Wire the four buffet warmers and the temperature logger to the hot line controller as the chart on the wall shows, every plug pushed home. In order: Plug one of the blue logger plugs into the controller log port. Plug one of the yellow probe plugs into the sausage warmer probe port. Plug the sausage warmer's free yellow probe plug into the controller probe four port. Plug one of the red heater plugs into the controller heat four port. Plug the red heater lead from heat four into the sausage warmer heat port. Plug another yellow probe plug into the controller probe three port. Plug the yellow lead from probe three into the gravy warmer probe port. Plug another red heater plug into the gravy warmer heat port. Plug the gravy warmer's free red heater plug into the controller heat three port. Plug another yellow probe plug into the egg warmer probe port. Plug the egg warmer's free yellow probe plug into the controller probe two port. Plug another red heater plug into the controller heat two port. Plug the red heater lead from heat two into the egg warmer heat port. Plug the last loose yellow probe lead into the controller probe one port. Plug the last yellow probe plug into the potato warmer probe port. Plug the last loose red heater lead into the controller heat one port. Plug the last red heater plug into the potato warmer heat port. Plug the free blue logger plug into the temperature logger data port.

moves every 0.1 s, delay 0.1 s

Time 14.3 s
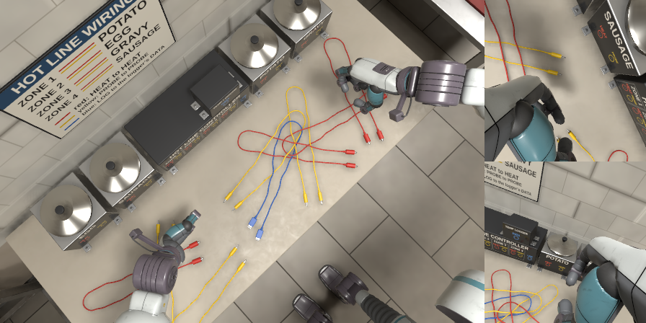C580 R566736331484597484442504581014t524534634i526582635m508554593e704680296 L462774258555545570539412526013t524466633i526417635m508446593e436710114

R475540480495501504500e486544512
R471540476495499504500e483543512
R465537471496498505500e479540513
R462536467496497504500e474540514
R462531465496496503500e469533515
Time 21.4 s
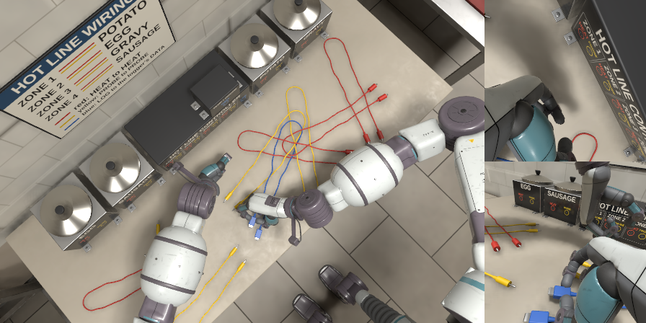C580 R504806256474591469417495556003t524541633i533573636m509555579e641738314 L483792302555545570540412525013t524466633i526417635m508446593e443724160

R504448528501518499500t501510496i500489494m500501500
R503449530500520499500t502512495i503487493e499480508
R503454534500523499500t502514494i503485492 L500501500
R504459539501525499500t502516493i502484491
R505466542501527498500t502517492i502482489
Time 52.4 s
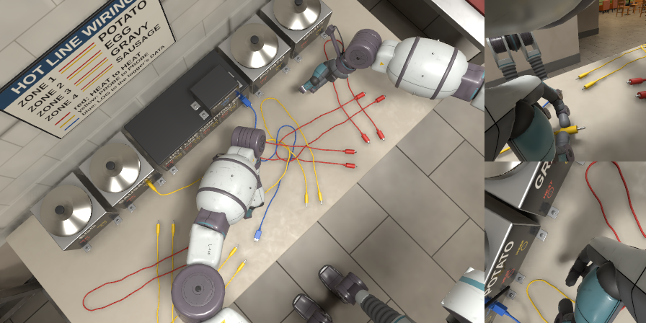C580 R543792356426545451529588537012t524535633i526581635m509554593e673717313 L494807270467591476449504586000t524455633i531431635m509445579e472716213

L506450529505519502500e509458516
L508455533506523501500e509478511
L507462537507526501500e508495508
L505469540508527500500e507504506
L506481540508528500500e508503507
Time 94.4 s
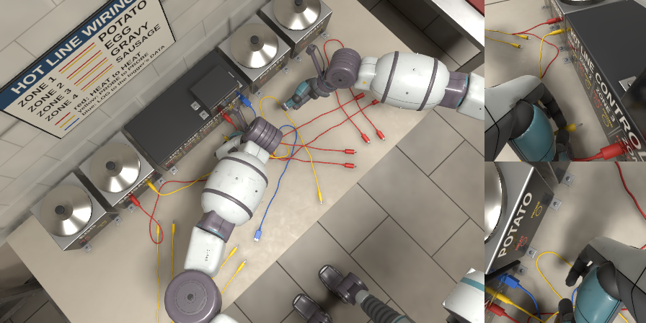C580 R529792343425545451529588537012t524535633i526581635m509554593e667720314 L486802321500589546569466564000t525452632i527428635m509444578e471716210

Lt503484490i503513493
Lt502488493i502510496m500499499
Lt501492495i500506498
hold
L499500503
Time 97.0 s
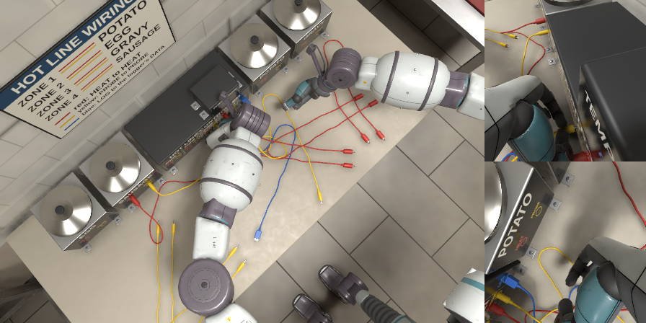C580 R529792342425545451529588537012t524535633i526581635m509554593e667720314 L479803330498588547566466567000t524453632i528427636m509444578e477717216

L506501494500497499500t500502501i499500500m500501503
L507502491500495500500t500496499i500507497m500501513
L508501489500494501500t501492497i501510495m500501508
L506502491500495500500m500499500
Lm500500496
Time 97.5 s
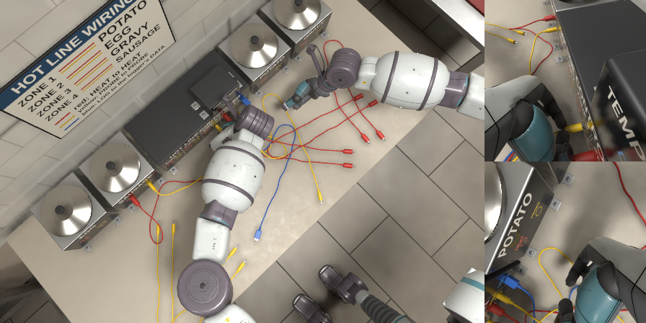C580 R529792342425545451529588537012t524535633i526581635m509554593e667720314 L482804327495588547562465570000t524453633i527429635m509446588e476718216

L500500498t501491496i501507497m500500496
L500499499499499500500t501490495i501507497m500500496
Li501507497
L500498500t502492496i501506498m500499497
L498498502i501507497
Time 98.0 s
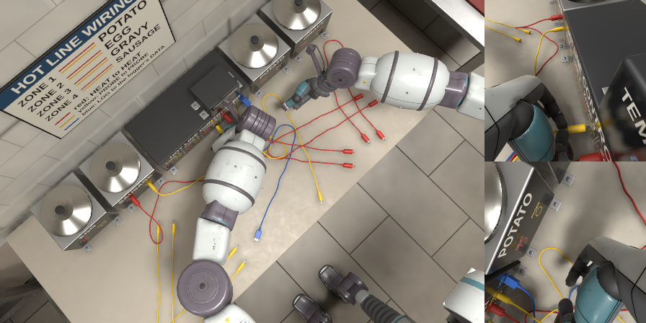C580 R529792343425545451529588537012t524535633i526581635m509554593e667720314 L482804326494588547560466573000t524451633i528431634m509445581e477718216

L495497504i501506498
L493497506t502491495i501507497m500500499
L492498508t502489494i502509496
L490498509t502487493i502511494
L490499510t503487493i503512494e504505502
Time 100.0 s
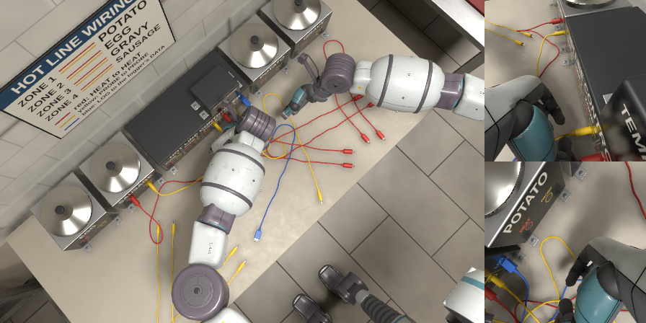C580 R528793335437552442524584549012t524535633i526581635m509554593e664721315 L483799324496587548560464571012t524464633i526419635m508445593e472718212

R488503453515468498500 L506476468517512481500
R488503451516468499500e484501504 L507476465520515477500
R489503452515468501500 L508477465520516474500
R490503452515468503500 L508478468519516474500
R491504452514468505500 L506483474515513478500
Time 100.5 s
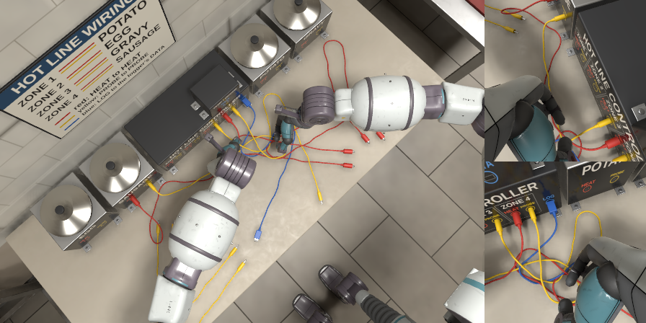C580 R523795311475571435491565575012t524535633i526581635m509554593e656722317 L488786309532567567554429545012t524464633i526419635m508445593e450721179

R490503452513468507500 L504487482511510484500
R491503452512468508500 L503492490506506490500
R492504452511468510500 L501497496503503495500
R492504452509468512500e494506499
R493505451508468512500e495506499
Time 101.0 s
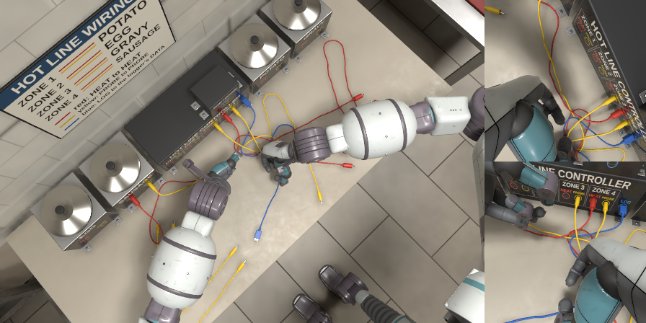C580 R520797286500585447442543569012t524535633i526581635m509554593e650726318 L491779301555545570540412525012t524464633i526419635m508445593e444727160

R493504452507468513500e495507499
R493505452505468514500e495509498
R493505453502468515500e494509498 L500501500
R493505453501469515500
R494505455499469515500
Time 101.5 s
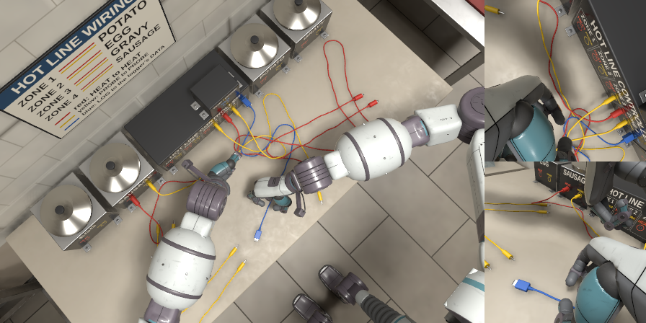C580 R516799262506591460406518527012t524535633i526581635m509554593e647730317 L491779301556545570540412525012t524464633i526419635m508445593e444727160

R494505456497470514500
R494503465497475512500
R496503476497483508500
R498502487497491504500
hold
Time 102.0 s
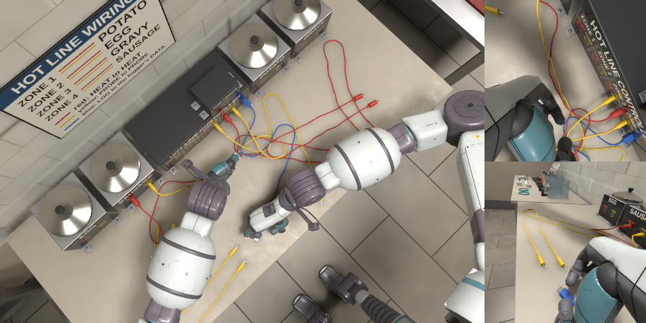C580 R513801243504592461402496481012t524535633i526581635m509554593e640734316 L491780301556545570540412525012t524464633i526419635m508445593e444727160

R500500499499499501500
hold
hold
hold
B500499500
B500495500
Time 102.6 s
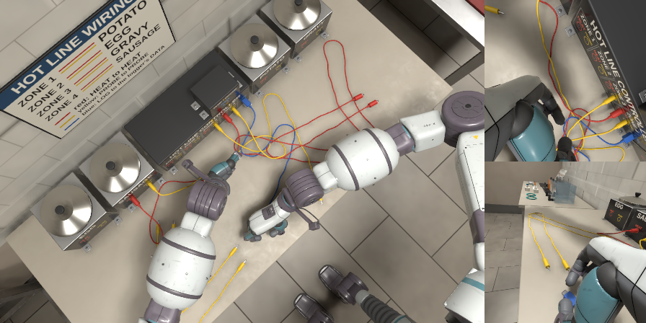C580 R513802241504591460403494478012t524535633i526581635m509554593e640734316 L491780301556545570540412525012t524464633i526419635m508445593e444727160

B499490500
B499485500
B498480500
B498476500
B498472500
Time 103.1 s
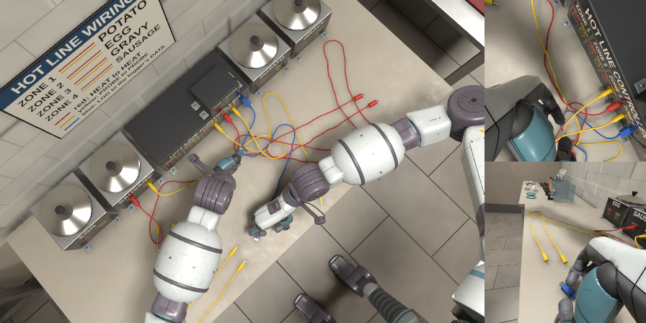C580 R518802246504591460403495478012t524535633i526581635m509554593e644734320 L496780306556545570540412525012t524464633i526419635m508445593e448727163

B498468500
B497465501
B497463501
B497462500
B497460500
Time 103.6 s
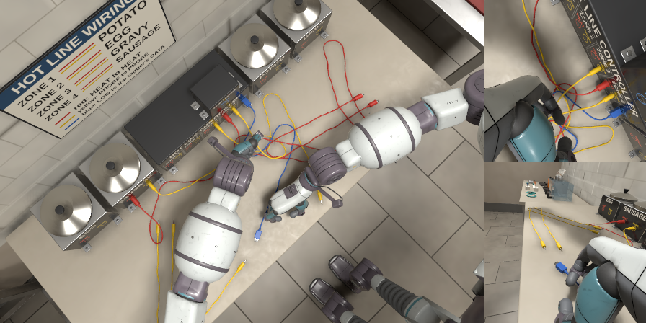C580 R531802257504591460403494478012t524535633i526581635m509554593e656734331 L508780317555545570540412525012t524464633i526419635m508445593e460727174

B497460500
B497460500
B497462500
B498464500
B498466501
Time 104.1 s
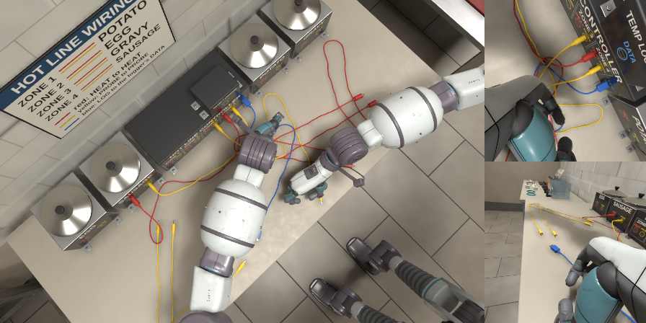C580 R547802272504591460403494478012t524535633i526581635m509554593e673734347 L525780332555545570540412525012t524464633i526419635m508445593e478727190

B498468500
B498472500
B498476500
B498481500
B499485500
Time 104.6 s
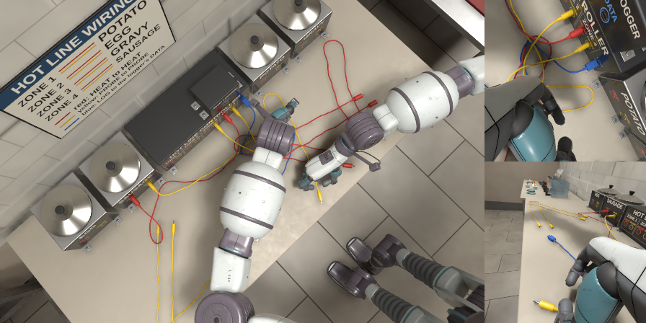C580 R557802281504591460403494478012t524535633i526581635m509554593e682734355 L534780341555545570540412525012t524464633i526419635m508445593e486727198

B499490500
hold
hold
hold
hold
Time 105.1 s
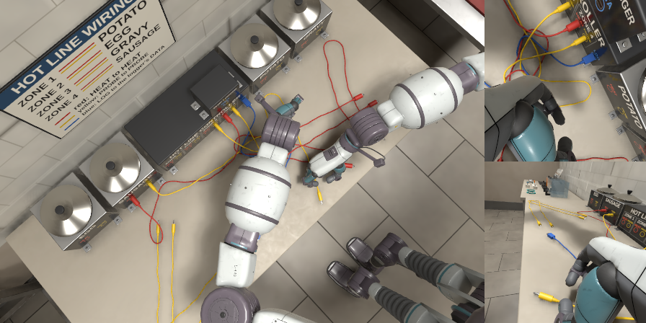C580 R559802283504591460403494478012t524535633i526581635m509554593e685734358 L537780343555545570540412525012t524464633i526419635m508445593e490727201

hold
hold
hold
hold
hold
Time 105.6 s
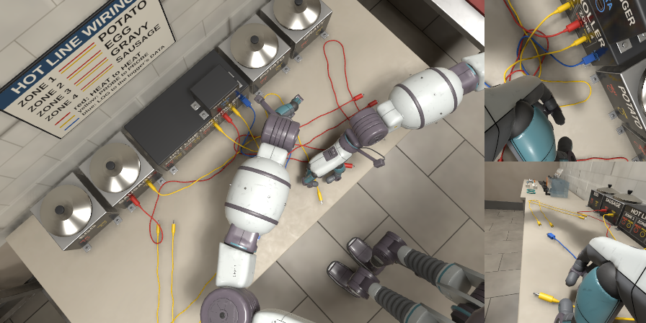C580 R559802283504591460403494478012t524535633i526581635m509554593e685734358 L537780343555545570540412525012t524464633i526419635m508445593e490727201

R500503497
R500507493
R500513487
R499517483500501500500
R499519482
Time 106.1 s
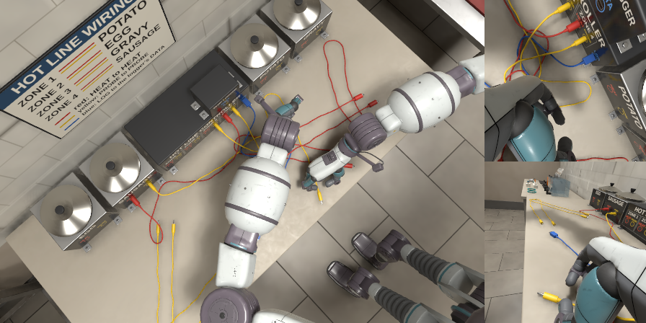C580 R559805280504591460403495478012t524535633i526581635m509554593e684736357 L536780343555545570540412525012t524464633i526419635m508445593e490727201

R499519486499501500500t500501500i500499500
R500517491t500505500i500496500
R500515496
R500511499i500496500
R500507501
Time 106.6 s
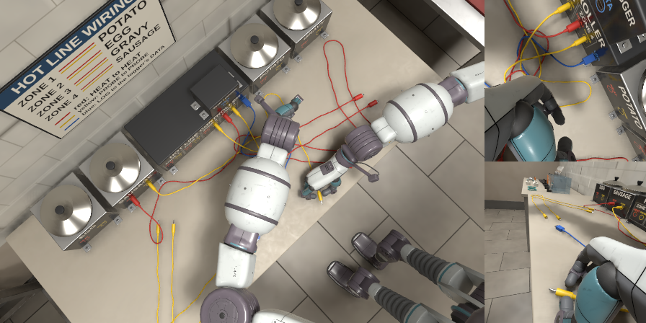C580 R558813274504591459402494479006t525540632i526578635m509554593e682743355 L536779343555545570540412525012t524464633i526419635m508445593e490727201

Ri500498500
Rt499495502i500500501
R499505500t499500501i501496499m500500499
Rt500507498i502490495m500500496
R500505500500500500500t500513495i503485492 L500501502
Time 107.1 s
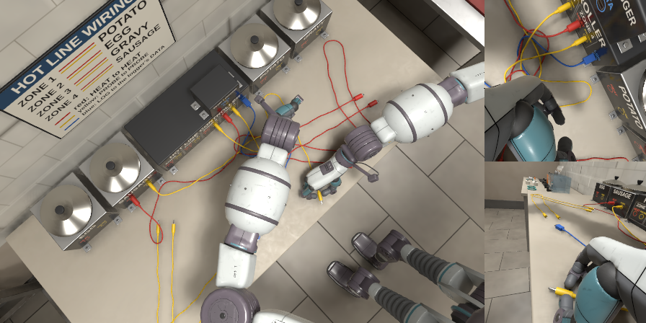C580 R558814274504591459402495479003t526541631i527574634m509554592e682743355 L537780343555545570540412525012t524464633i526419635m508445593e490727201

Rt500514495i502486493m500500496 L505505508
Rt500514496i502487494m500500496 L511512517
Rt500514495m500500496 L520522531
Rt500515495i503486493m500500496 L526528540
Rt500516494i503485492m500500496 L524525537
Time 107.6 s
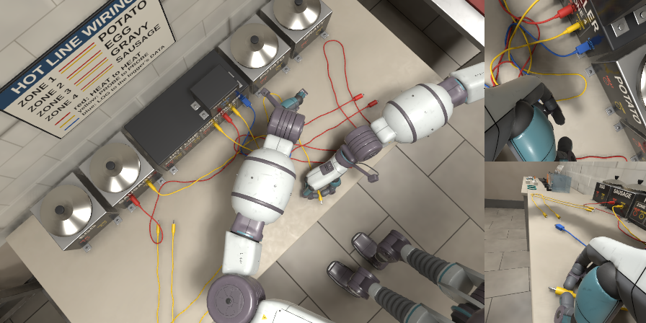C580 R559814274504591459402495479000t526544631i527570634m509555585e682743355 L542786351556545570540412525012t524464633i526419635m508445593e493730208

R500504500m500500496 L517518526
R499503499 L507508512
R499501499i502484491m500501497 L502503503500499500500
R499496500
R500489501500501500500
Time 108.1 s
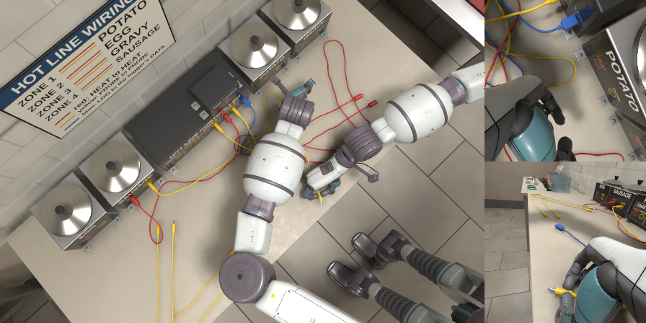C580 R558813274504591459402495479000t526545632i529570635m509555579e682743355 L548792360555545570539412525012t524464633i526419635m508445593e500734220

R501478507500504500500t502514492i502485491
R503469514501508499500t502510495i501489494m500501499
R505461523501514498500t501506497i501493496m500501498
R506455531500519497500t501508496i502491495m500500499
R507453536500522497500t501510495i502489494e527475506
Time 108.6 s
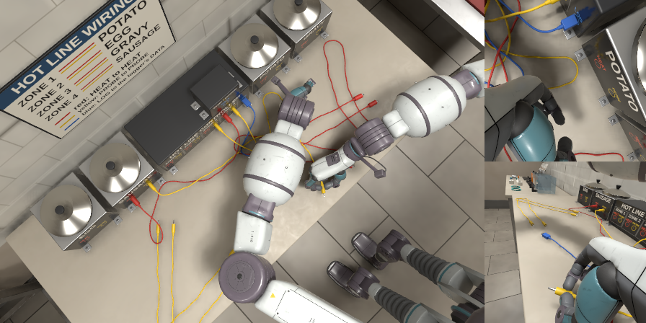C580 R559799281500591460400497494000t525545632i528569635m509556577e687738356 L548792360555545570539412525012t524464633i526419635m508445593e500734220

R507454538500523496500t501512494i502488493m500500501
R507458540500524496500t502514492i503486491m500500501
R507463542500526496500t502516491i503485490
R508469544500527496500
R508474546499528495500t502518491i503483490
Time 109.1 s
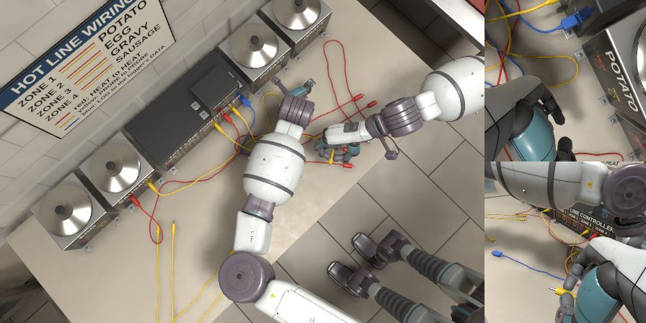C580 R563778302489592461407503536000t525545632i528570635m509556578e700727358 L548792360555545570539412525012t524464633i526419635m508445593e500734220

R508479547499529495500
R508482546499529496500
R508486546498528496500
R508489546498528496500e505490501
R508494547497529496500
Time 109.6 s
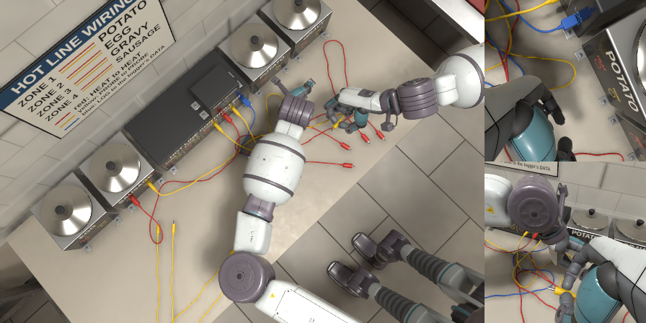C580 R567768326477591466436512576000t526545633i530570636m509556578e708721358 L548792360555545570539412525012t524464633i526419635m508445593e500734220

R508497547497529496500
R508501547497529497500
R508503546497529497500
R508507546496529497500
R507511546496529498500
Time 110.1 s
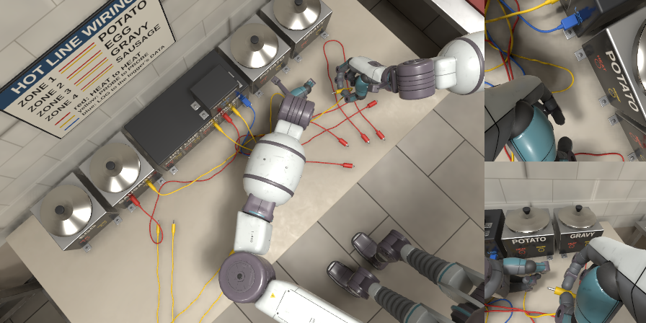C580 R570767350466591475482520596000t526545633i530570636m509556578e709719358 L549792360555545570539412525012t524464633i526419635m508445593e500734220

R507515547496528498500
R508519546496528499500
R508524545496528499500
R507529544497528499500t502517490i501482489
R506536543497527500500e486513500
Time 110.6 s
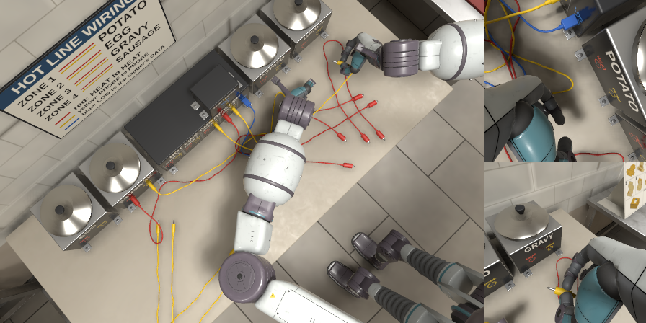C580 R574776374458589486530528591000t526545633i530570636m509556578e705722358 L549792360555545570539412525012t524464633i526419635m508445593e500734220

R506543540497526501500
R506547539497524501500
R504545538497522501500
R499538534498518501500
R494529528499512500500
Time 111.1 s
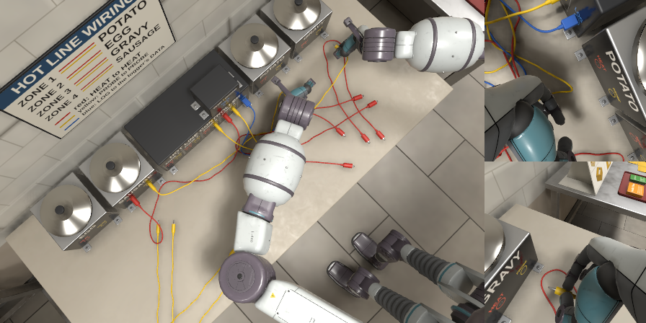C580 R577796395453588500564534569000t525545633i528570636m509556578e699730357 L549792360555545570539412525012t524464633i526419635m508445593e500734220

R491517519500506500500
R491509511
R495503505 L500500500
Rt503514492i502486492
R500500500t503510494i501489494m500500499
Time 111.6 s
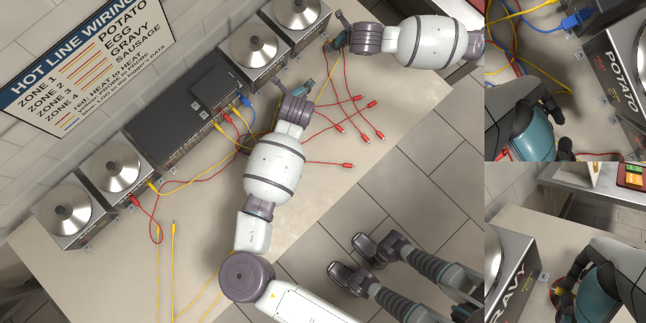C580 R573803402453588503569535563000t525545633i528570636m509556578e692735357 L548792360555545570539412525012t524464633i526419635m508445593e500734220

Rt503508496i501492496
Rt502508496
hold
hold
R498501501500499500500
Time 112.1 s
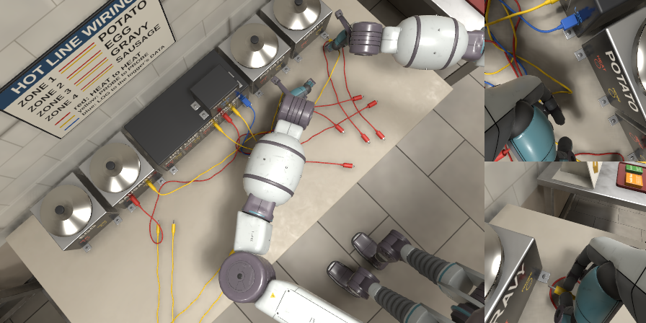C580 R573803402453588503569534564000t526545633i527570636m509556578e691735357 L548792360555545570539412525012t524464633i526419635m508445593e500734220

R495502504500497500500
R491503507500495499500
R488503510500494499500
R487503511500495500500
R488502510500497500500
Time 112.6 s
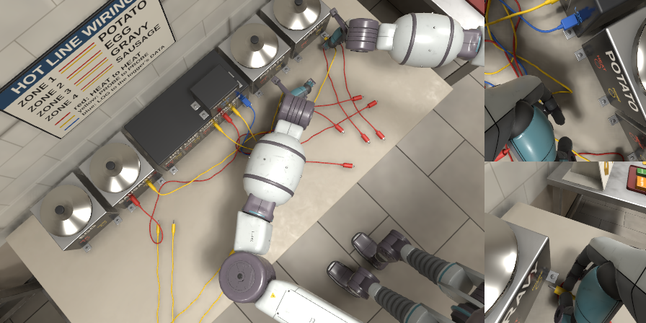C580 R569804405454589500565534568000t527545633i527570636m509556578e689735358 L548792360555545570539412525012t524464633i526419635m508445593e500734220

R491501509t501510495i501490495m500500501
R493499508500501500500t501508496i501492496
R495499505500503500500
R496499504501505501500t502510495i502491495
R496500503501505501500t502512494i502489494
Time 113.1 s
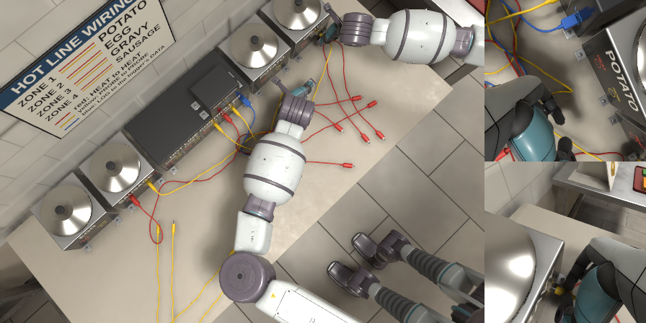C580 R566804409454589500565534568000t526545633i527570636m509556578e684736358 L549792360555545570539412525012t524464633i526419635m508445593e500734220

R497500503500505500500t502514493i502487493
R497499503500505500500t503516491i503485491
R496499504500505500500t503517490i503484490
R495500504500504500500t504518490i504483490
R494499505500503500500i501482489
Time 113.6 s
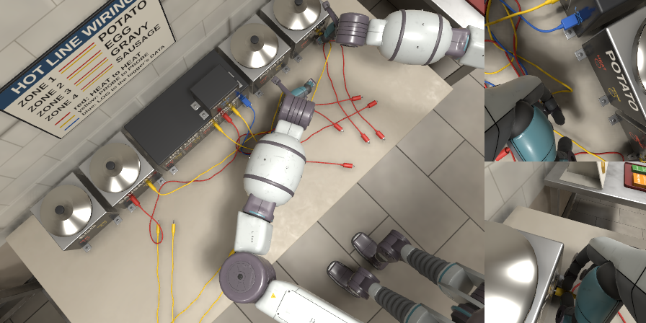C580 R565804410454588504571534562000t524545633i530570636m509556578e681737358 L549792360555545570540412525012t524464633i526419635m508445593e500734220

R495500505500502500500
R496500505500502500500
R495500505500502500500
R495500505500502500500
hold
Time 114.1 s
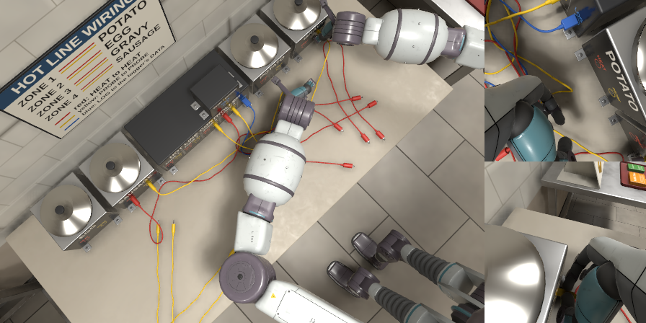C580 R564804411454589506573534559000t524545633i528569636m509556578e678737358 L549792360555545570539412525012t524464633i526419635m508445593e500734220

hold
hold
Rt506517490i503483489
R497500503t503508496i501492496
R498500502t501500500i501500500
R499500501i501500500
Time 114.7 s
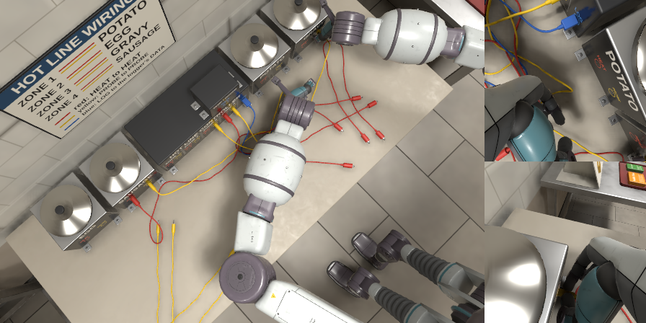C580 R564804411454588507573534559000t523545633i527570636m509556578e678737358 L549792360555545570539412525012t524464633i526419635m508445593e500734220

R499501500t500499500i500501500
R501501498t500498500i500501500
R503498497t500497500i500502500
R507491496t500494500i500506500m500500502
R511484495t500492500i498511499m500499507
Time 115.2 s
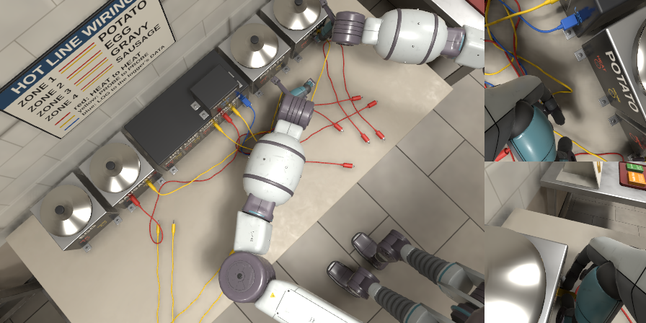C580 R564804411454588507573534559001t524543633i528571636m509556578e678737358 L548792360555545570539412525012t524464633i526419635m508445593e500734220

R512483496i498508499m500498509
R510486497t500497500m500499509
R505492498m500500507
hold
Rm500500503
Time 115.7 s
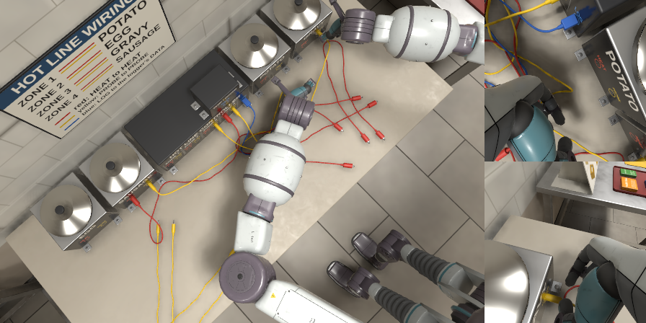C580 R569797409454588507573534559012t524535633i526581635m509554590e684734359 L549792360555545570539412525012t524464633i526419635m508445593e500734220

hold
R502500500t500498500i499502500 L499499499
R510500497500504499500 L494496495
R521501493501509499500i500501500 L488493489
R537501486502517498500 L477494479
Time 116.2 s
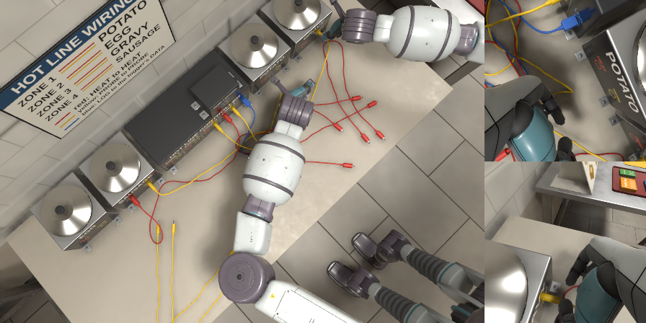C580 R570797408454589507575534557014t524534633i526583635m509554593e685734358 L548792360555545570539412525012t524464633i526419635m508445593e499734219

R552502480502523497500 L470498473
R560502477502528497500 L473503475
R560503476501530496500 L482506483
R553503474501532495500 L492506492
R544504473500534495500e507495500
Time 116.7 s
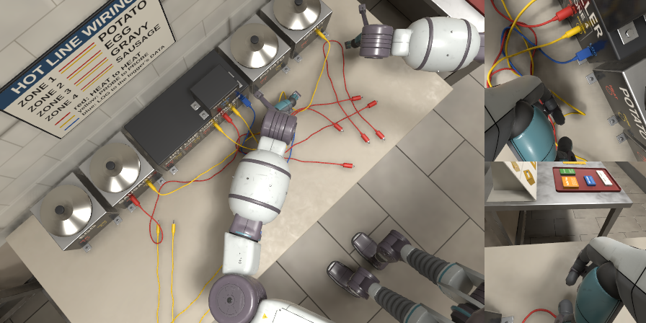C580 R595797399465589528593529524014t524534633i526583635m509554593e699734356 L536791349555545570539412525012t524464633i526419635m508445593e494733207

R534504472500535495500e497486506
R528503472499536494500e490482509
R521504471498536494500e485485509 L500501499
R515503472497537494500e482485509
R510503472496537494500e481485509
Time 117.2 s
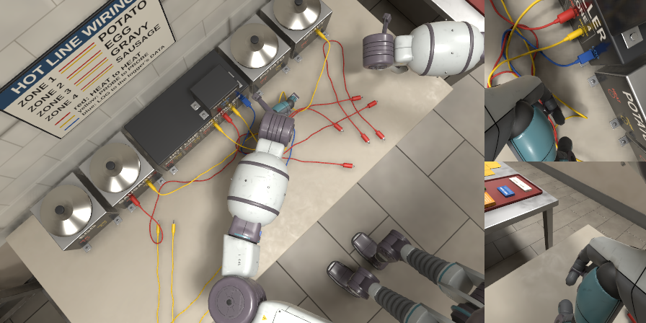C580 R615799384497591542590521461015t524534633i526583635m509554593e698727359 L535792348555545570539412525012t524464633i526419635m508445593e494733206

R505503473496537495500e481484509
R499504473495537496500e481484508 Le499496502
R494503473495537496500e482482508
R488503473495537497500e483483507
R484504473494536497500e488493503
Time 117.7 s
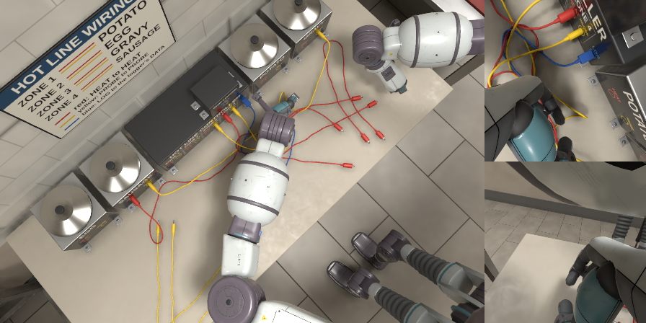C580 R618801371525592531555513417015t524534633i526583635m509554593e691720362 L535792349555545570539412525012t524464633i526419635m508445593e493732206

R478503474494536499500e492503500
R474503474494537499500e495509498
R468504474494537500500e496511498
R461503475494535501500
R451503475495534502500
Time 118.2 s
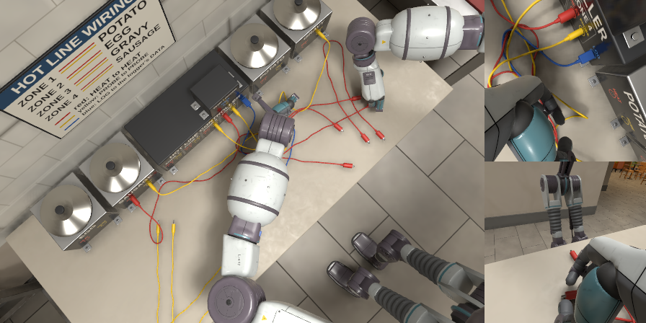C580 R607803356541591502495504400015t524534633i526583635m509554593e686721363 L535792348555545570539412525012t524464633i526419635m508445593e493732206

R443503476495532502500e487519496
R439503477496530502500
R440503479496528503500
R453501484497522503500
R469501489498515503500
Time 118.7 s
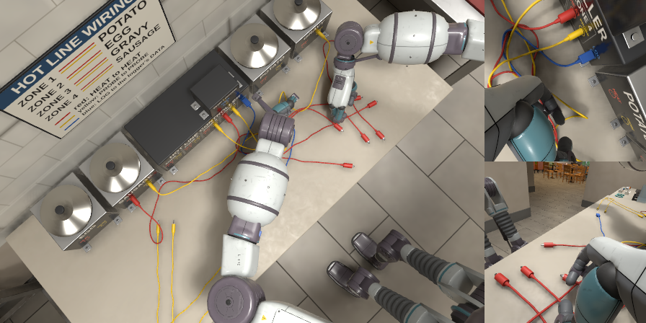C580 R580804343534591475445498417015t524534633i526583635m509554593e679729361 L535792348555545570539412525012t524464633i526419635m508445593e493733206

R484501494
R493500498500503502500
hold
hold
hold
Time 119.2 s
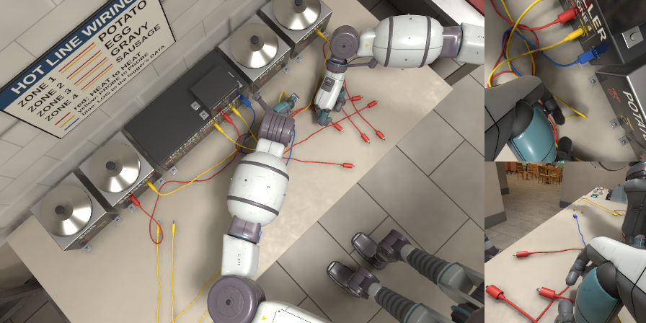C580 R571804340528591470434495425015t524534633i526583635m509554593e677730360 L535792348555545570539412525012t524464633i526419635m508445593e493733206

R500500500
R501502497
R504505493
R507510488
R510514483500500501500
R510518483t500503500i500497500
